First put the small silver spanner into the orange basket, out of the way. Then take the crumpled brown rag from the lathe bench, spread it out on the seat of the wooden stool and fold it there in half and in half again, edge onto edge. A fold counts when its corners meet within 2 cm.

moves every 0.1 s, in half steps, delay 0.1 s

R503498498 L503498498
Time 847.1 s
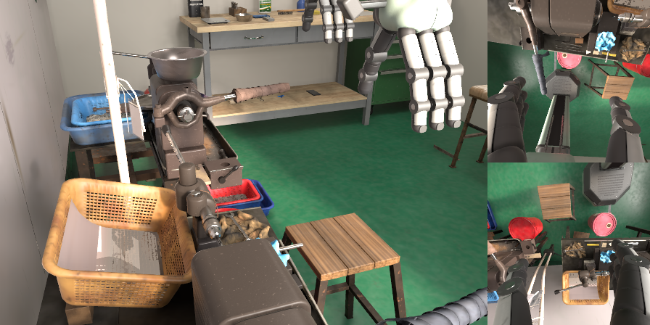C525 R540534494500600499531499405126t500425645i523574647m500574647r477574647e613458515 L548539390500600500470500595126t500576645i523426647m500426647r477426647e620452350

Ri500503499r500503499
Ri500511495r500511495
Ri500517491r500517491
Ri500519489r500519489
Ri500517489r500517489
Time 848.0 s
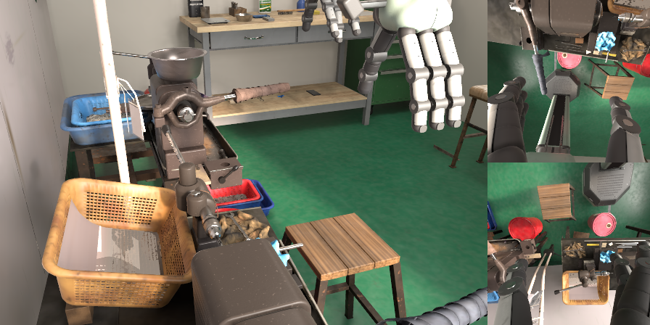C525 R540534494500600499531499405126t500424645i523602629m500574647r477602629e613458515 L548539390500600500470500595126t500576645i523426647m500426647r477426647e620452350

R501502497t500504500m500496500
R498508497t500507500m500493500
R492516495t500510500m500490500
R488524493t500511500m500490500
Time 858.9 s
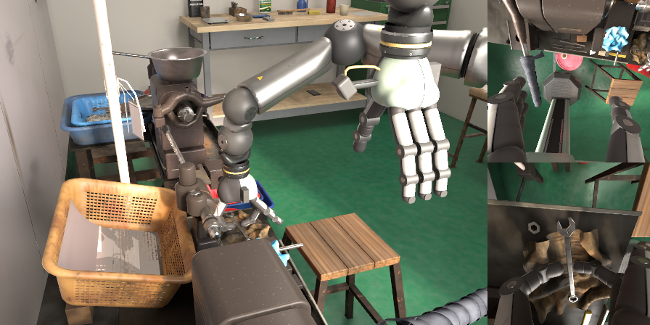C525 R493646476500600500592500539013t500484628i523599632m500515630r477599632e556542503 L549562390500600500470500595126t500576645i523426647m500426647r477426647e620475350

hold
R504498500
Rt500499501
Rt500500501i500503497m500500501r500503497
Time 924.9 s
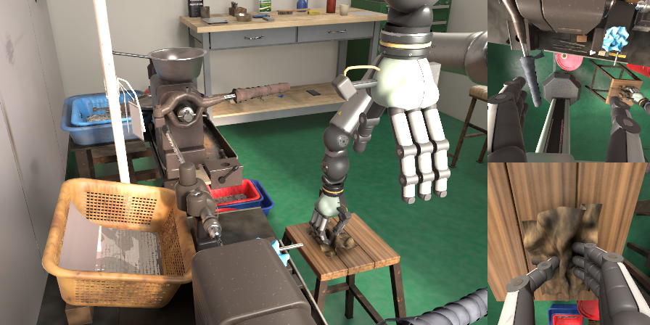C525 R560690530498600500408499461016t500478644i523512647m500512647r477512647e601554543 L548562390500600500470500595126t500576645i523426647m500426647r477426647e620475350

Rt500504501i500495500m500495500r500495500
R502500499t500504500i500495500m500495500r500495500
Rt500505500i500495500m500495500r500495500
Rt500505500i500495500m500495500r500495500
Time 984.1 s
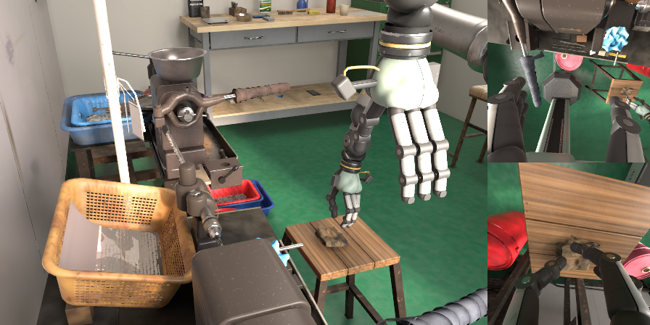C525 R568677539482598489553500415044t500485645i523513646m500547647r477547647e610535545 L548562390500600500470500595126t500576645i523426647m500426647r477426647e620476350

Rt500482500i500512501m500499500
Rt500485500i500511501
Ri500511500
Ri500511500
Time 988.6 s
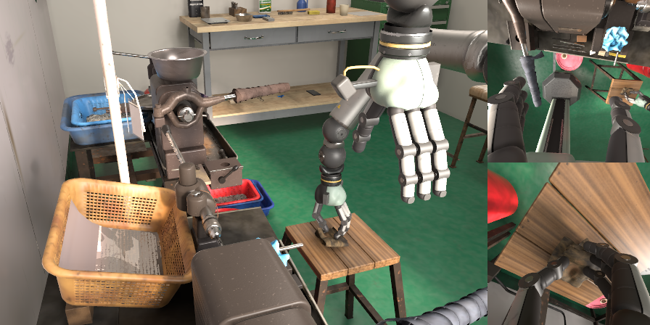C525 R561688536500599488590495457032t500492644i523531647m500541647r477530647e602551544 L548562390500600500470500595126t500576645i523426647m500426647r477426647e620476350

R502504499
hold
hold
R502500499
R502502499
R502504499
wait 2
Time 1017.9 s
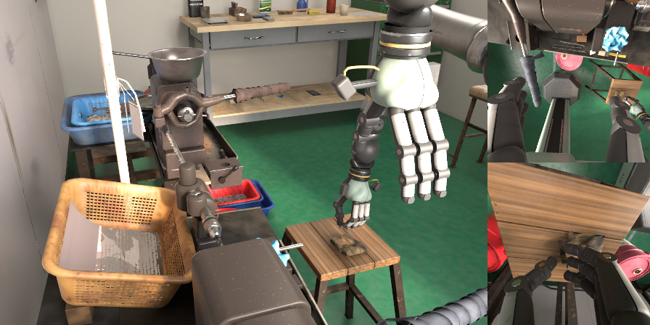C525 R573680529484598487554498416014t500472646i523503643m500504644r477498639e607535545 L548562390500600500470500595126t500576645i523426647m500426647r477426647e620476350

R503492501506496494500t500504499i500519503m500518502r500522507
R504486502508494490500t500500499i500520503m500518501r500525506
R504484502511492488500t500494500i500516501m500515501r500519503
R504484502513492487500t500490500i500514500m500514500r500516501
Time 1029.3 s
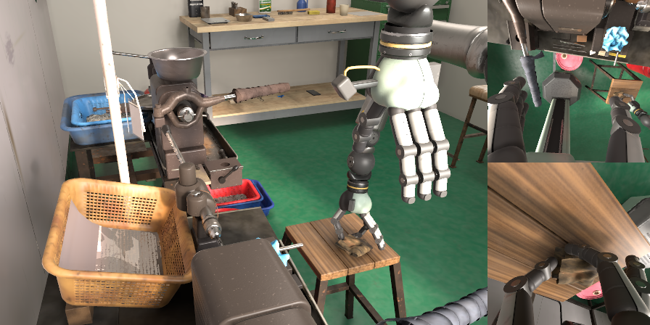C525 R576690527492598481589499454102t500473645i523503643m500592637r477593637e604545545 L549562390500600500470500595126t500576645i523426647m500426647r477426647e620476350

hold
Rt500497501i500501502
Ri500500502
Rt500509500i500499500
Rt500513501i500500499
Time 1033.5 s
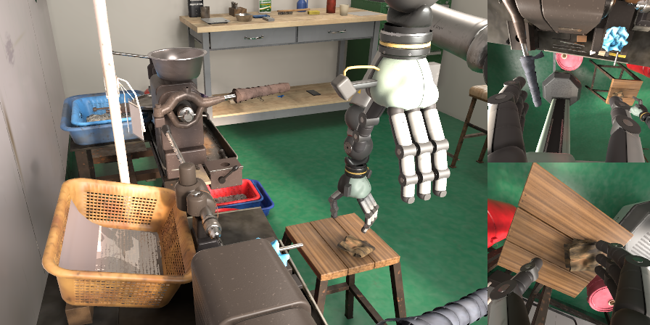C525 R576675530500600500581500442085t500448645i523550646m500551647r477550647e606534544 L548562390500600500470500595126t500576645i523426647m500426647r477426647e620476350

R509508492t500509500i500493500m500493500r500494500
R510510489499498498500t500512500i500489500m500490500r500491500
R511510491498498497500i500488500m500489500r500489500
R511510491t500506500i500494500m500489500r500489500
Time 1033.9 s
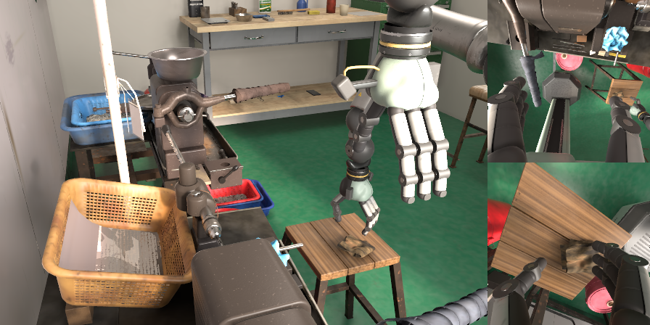C525 R577677528501600499582498442066t500458645i523541646m500542647r477542647e605536544 L548562390500600500470500595126t500576645i523426647m500426647r477426647e620476350

R511512491499498498500t500504500i500495500m500495500r500495500
R511512491499498498500t500504500i500496500m500495500r500495500
R509512492499498498500t500500499i500499500m500499500r500499500
R507514493t500506499i500497500m500496499r500495499
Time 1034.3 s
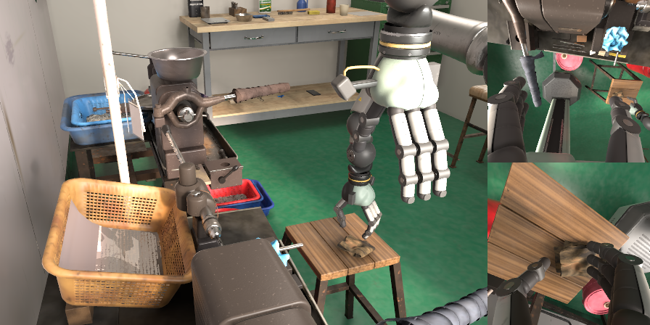C525 R579680526503600498582496444056t500462645i523536646m500536647r477536647e605539544 L548562390500600500470500595126t500576645i523426647m500426647r477426647e620476350

R508516495499500498500t500501500i500499500m500499500r500498500
R507520496t500503500i500498500m500498500r500498500
R505524497t500509499i500495500m500495500r500495500
R502524499t500501500i500499500m500499500r500501500
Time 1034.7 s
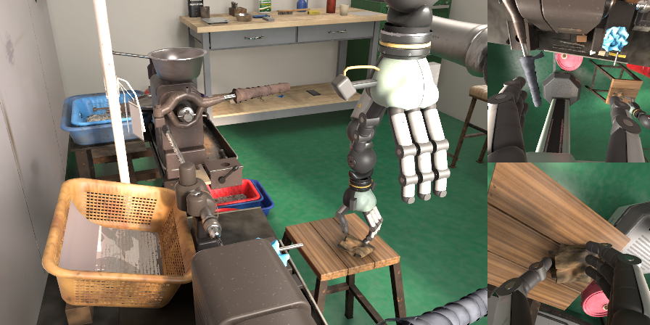C525 R580685525504600497582495444052t500464645i523534646m500534647r477534647e604542544 L548562390500600500470500595126t500576645i523426647m500426647r477426647e620476350

R502520499m500501500r500501500
R502516499
R502510499
Ri500501500
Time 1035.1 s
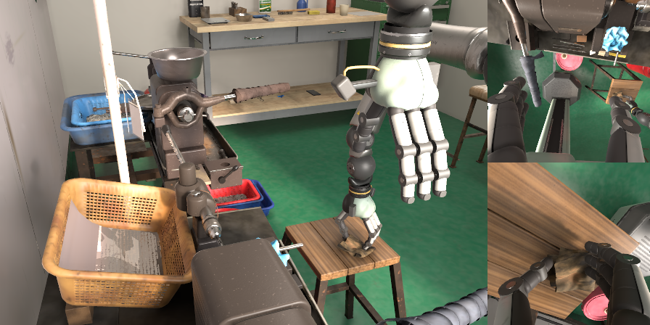C525 R580689525504600497582495444050t500465644i523533647m500534646r477533647e603547544 L548562390500600500470500595126t500576645i523426647m500426647r477426647e620476350

R502500499
Rr500501500
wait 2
R502500499r500501500
R502502499500498500500
hold
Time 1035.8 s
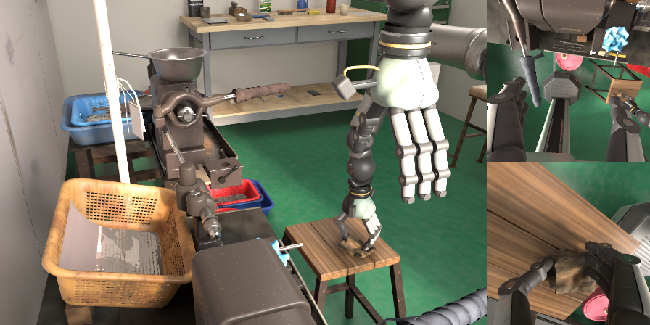C525 R580689525504600497583495444051t500465644i523534646m500534646r477534646e603547544 L548562390500600500470500595126t500576645i523426647m500426647r477426647e620476350

R502502499500500500500m500501500
hold
Rt500499501r500501500
Rt500501500i500498500m500499500r500499500
R500502500t500504500i500495500m500495500r500495500
R497502502t500508500i500492500m500491500r500491500
R497502502t500511500i500489500m500489500r500489500
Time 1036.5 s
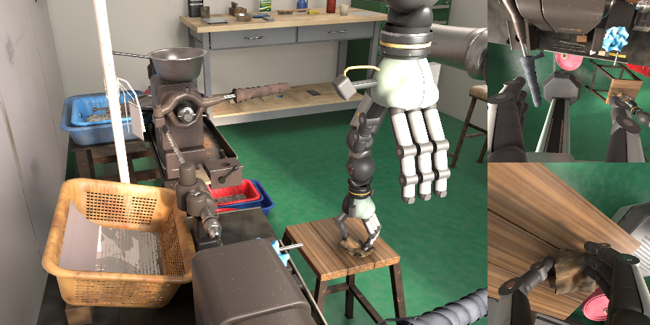C525 R580689525504600497583495444045t500467645i523530647m500531646r477531646e603548544 L548562390500600500470500595126t500576645i523426647m500426647r477426647e620476350

R497502502t500505500i500498500m500498500r500498500
R498502504t500516496i500492498m500493498r500493498
R498502504t500525490i500487496m500487496r500487496
R495502503t500526489i500485495m500485496r500485496
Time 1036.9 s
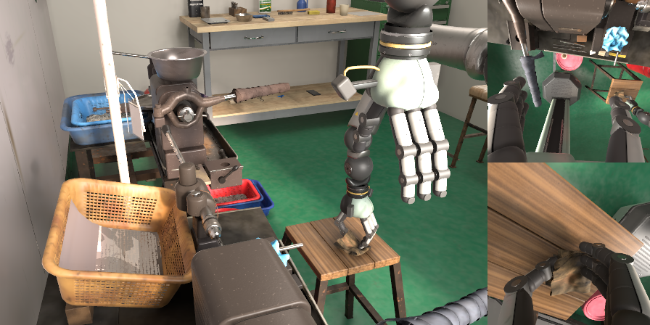C525 R579690526504600497583495444029t500478643i523523646m500525645r477524645e603548544 L548562390500600500470500595126t500576645i523426647m500426647r477426647e620476350

R495500503t500519492i500488497m500487497r500488497
R497498502t500507499i500494500m500493500r500493500
R497498502t500499504i500499502m500496501r500498502
Rt500495504i500502502m500497501r500501502
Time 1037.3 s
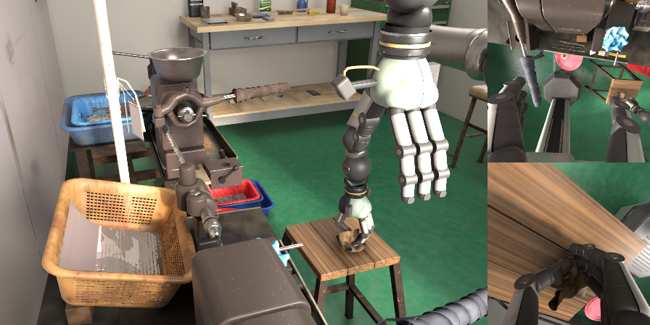C525 R578690527504600497583495444002t500495638i523510643m500515644r477511643e603548544 L548562390500600500470500595126t500576645i523426647m500426647r477426647e620476350

Rt500495504i500502502r500502502
Rt500495504m500499501
Rt500495503i500502501
Rt500496502i500501501m500500501r500502501
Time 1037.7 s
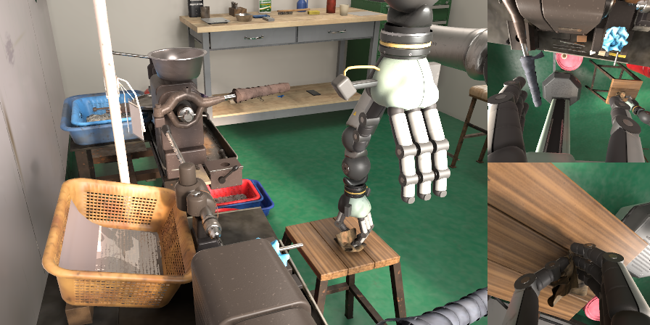C525 R578690527504600497583495444006t500490642i523512645m500514645r477512645e603548544 L548562390500600500470500595126t500576645i523426647m500426647r477426647e620476350

Ri500500501r500501501
Rt500498501
hold
Rt500492502r500502501
Rt500482501
Ri500501500
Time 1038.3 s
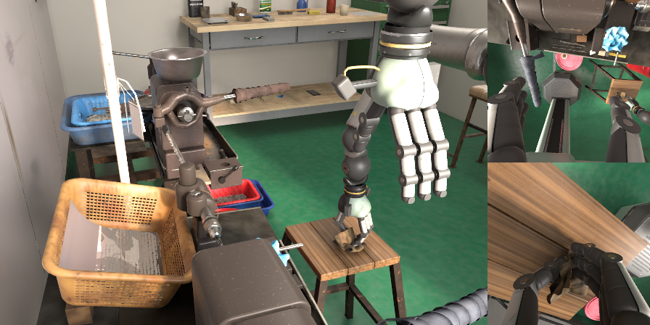C525 R578690527504600497583495444011t500484644i523512646m500514645r477512645e603548544 L548562390500600500470500595126t500576645i523426647m500426647r477426647e620476350

Rt500483500
Rt500482500
Rt500480500
Rt500480499
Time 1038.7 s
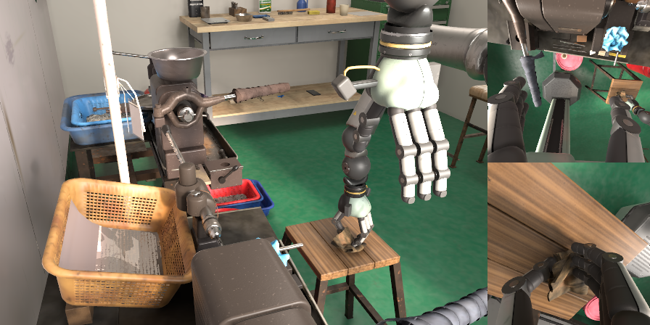C525 R578690527504600497583495444029t500467644i523513646m500513646r477512645e603548544 L548562390500600500470500595126t500576645i523426647m500426647r477426647e620476350

Rt500485500
Rt500496501
Rt500500501
Rt500500501
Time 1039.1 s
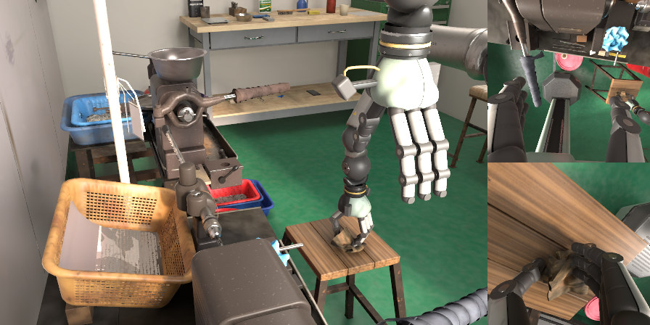C525 R578690527504600497583495444043t500453645i523513646m500514646r477513645e603548544 L548562390500600500470500595126t500576645i523426647m500426647r477426647e620476350

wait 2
R502492499
R502480499
R502468499
R502458496
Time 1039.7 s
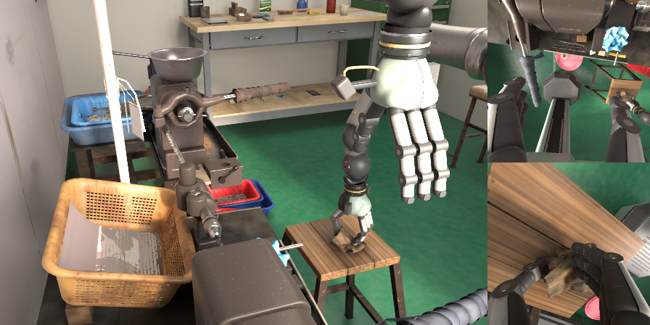C525 R578687527504600497583495444043t500452645i523513646m500514646r477513646e604545544 L548562390500600500470500595126t500576645i523426647m500426647r477426647e620476350

R502454499
R502458499
R503466501
R503476501
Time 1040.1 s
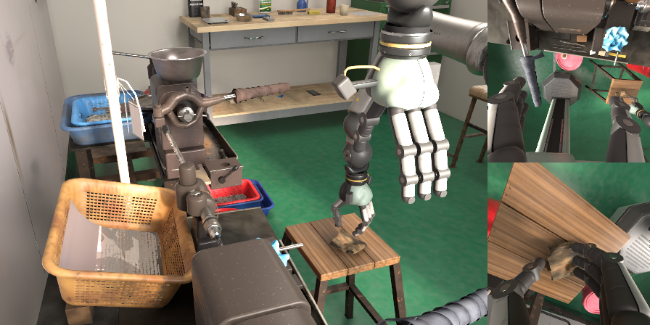C525 R577678527504600497583495444043t500452645i523513646m500514646r477514646e605537544 L548562390500600500470500595126t500576645i523426647m500426647r477426647e620476350

R502486499
hold
hold
hold
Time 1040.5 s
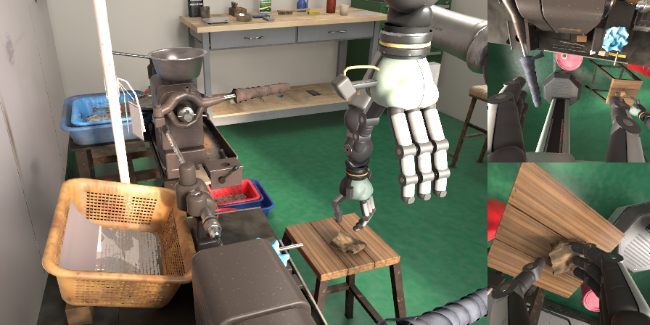C525 R578676527504600497583495444043t500452645i523513646m500514646r477514646e605535544 L548562390500600500470500595126t500576645i523426647m500426647r477426647e620476350

R499494506501500502500t500512500i500519501m500520501r500520501
R493488512505500504500t500508500i500523501
R490488514506500506500t500504500i500524501m500521501r500521501
R490488511503500505500t500495500i500519500m500518500r500518500
R495492508t500491499i500515499m500517499r500517499
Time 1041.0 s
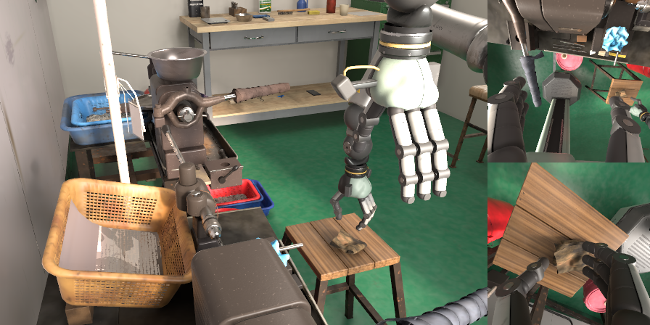C525 R576674529502600499583498444054t500459645i523533647m500531647r477531647e606534544 L548562390500600500470500595126t500576645i523426647m500426647r477426647e620476350

Rt500490500i500513499m500515499r500515499
Rt500492500
Rm500505500r500505500
hold
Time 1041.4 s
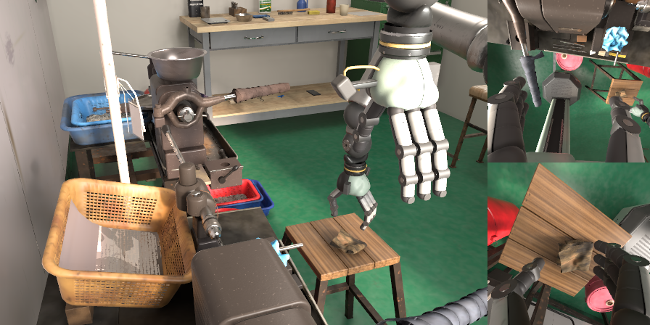C525 R575673530501600500583499444083t500449645i523550647m500550646r477550646e606533544 L548562390500600500470500595126t500576645i523426647m500426647r477426647e620476350

hold
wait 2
R508506490499498498500
R515514479497496495500
R519520474496494493500
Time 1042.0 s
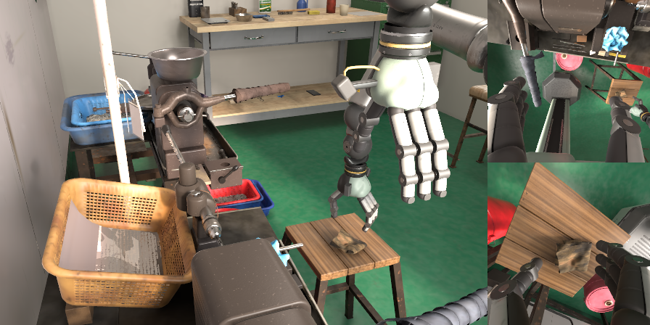C525 R576675528503600499584497445085t500448645i523550647m500551647r477551647e605535544 L548562390500600500470500595126t500576645i523426647m500426647r477426647e620476350

R519522474495494492500
R516522480
R511518491498500497500
R507518496499500498500
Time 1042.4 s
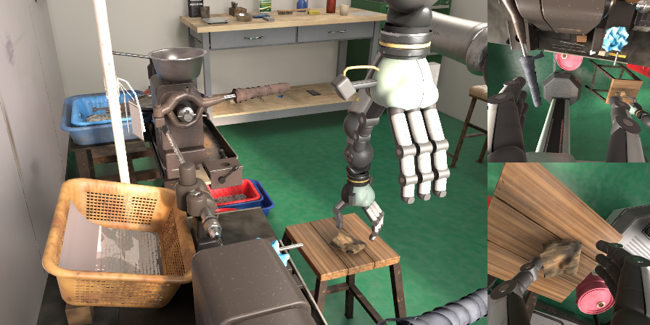C525 R580680524507600496585492447085t500448645i523550647m500551647r477551647e604539544 L548562390500600500470500595126t500576645i523426647m500426647r477426647e620476350

R504516500
R507516500
R506514501
R506514501
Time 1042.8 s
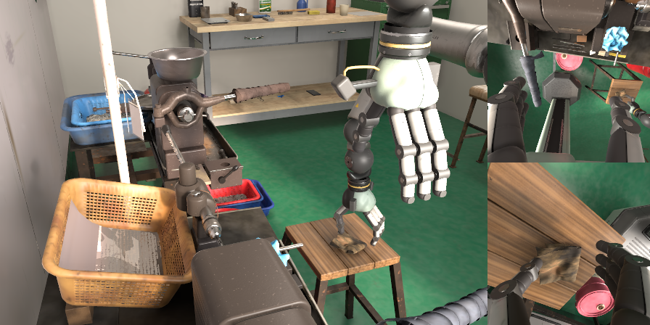C525 R581684524507600496585491448085t500448645i523550647m500551647r477551647e604543544 L548562390500600500470500595126t500576645i523426647m500426647r477426647e620476350

R506514501
R506512501
R504510500
R503508498
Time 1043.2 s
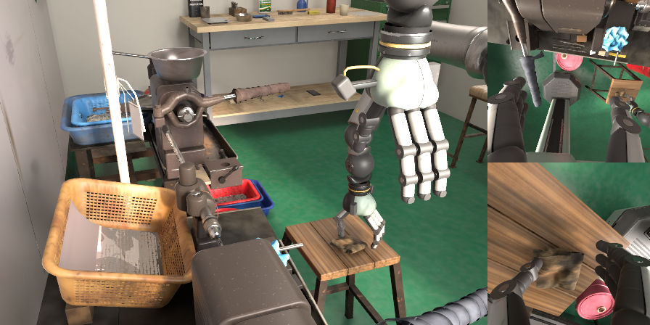C525 R581687524507600496585492448085t500448645i523550647m500551647r477551647e603546544 L548562390500600500470500595126t500576645i523426647m500426647r477426647e620476350

R502508499
hold
R502500499
hold
hold
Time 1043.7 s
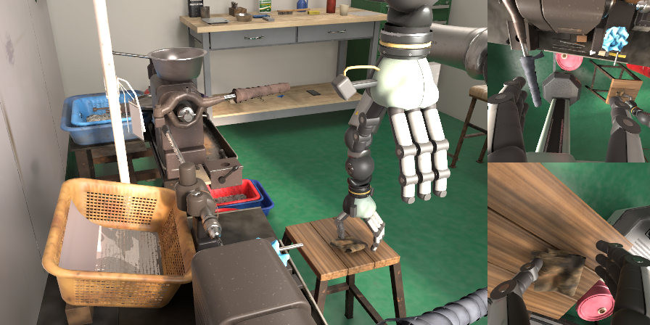C525 R581689524507600496585492448085t500448645i523550647m500551647r477551647e603547544 L548562390500600500470500595126t500576645i523426647m500426647r477426647e620476350

R502486499
R502470499
R498458501
R495452508501502502500
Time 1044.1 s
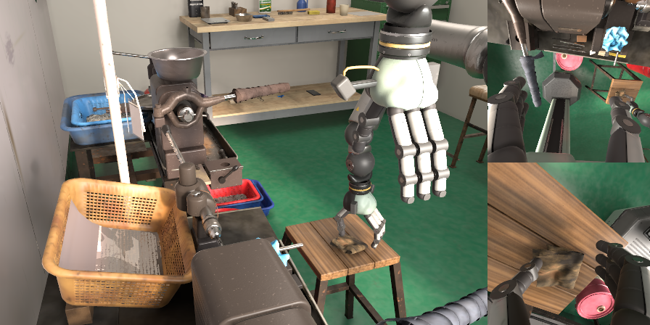C525 R581685524507600496585492448085t500448645i523550647m500551647r477551647e603545544 L548562390500600500470500595126t500576645i523426647m500426647r477426647e620476350

R486454516504504507500
R475460523506504510500
R476472522505504508500
R480480517504504507500
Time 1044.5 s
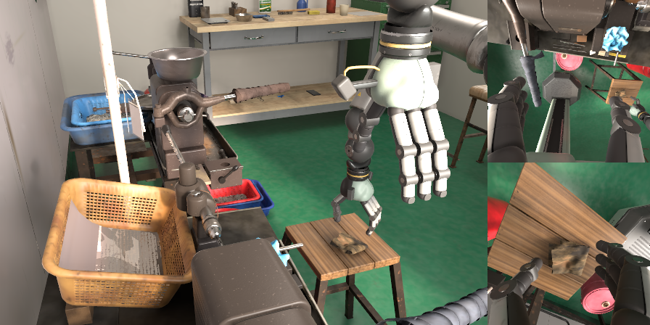C525 R577675529502600499583498445085t500448645i523550647m500551647r477551647e605534544 L548562390500600500470500595126t500576645i523426647m500426647r477426647e620476350

R491490508
R498496501
hold
hold
R504500500497500502500
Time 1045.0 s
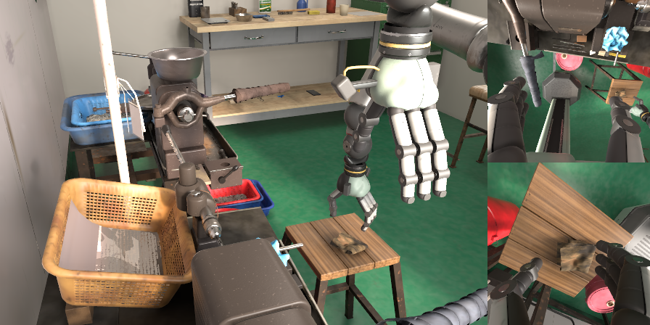C525 R575674530500600500583500444085t500448645i523550647m500551647r477551647e605533544 L548562390500600500470500595126t500576645i523426647m500426647r477426647e620476350

R507504500493502507500
R512508504488506510500
R517510504484508512500
R518512505482510516500
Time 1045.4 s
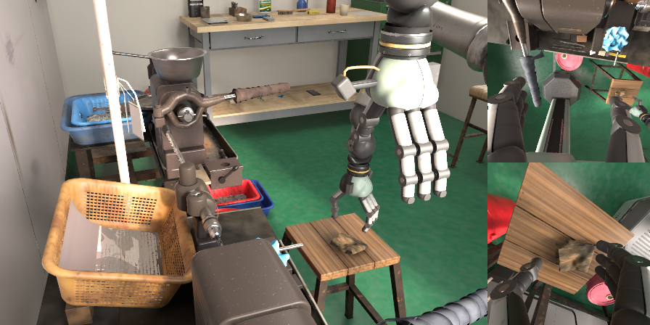C525 R577676530493599492581500441085t500448645i523550647m500551647r477551647e606532544 L548562390500600500470500595126t500576645i523426647m500426647r477426647e620476350

R520516506479510518500
R523516507477510519500
R523516507477512519500
R519514504479510518500
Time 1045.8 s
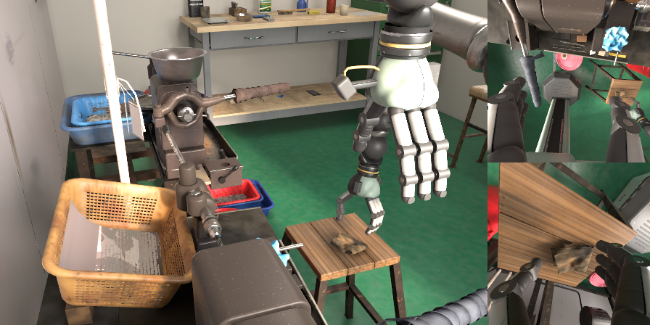C525 R581680532479595477575501434085t500448645i523550647m500551647r477551647e607535545 L548562390500600500470500595126t500576645i523426647m500426647r477426647e620476350

R515510502484508515500
R511506502488506510500
R508504502493502507500
hold
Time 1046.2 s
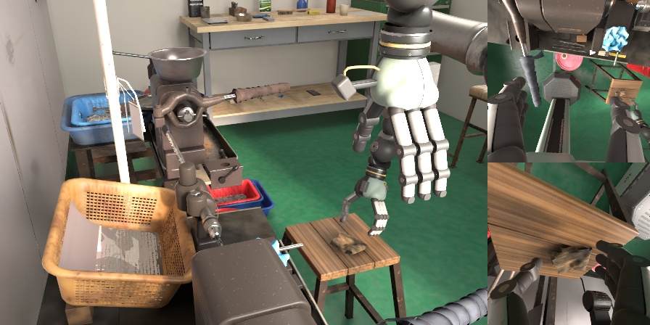C525 R583682532470590468573500431085t500448645i523550647m500551647r477551647e607540545 L548562390500600500470500595126t500576645i523426647m500426647r477426647e620476350

R502498499498500501500
hold
hold
R501496497501508497500
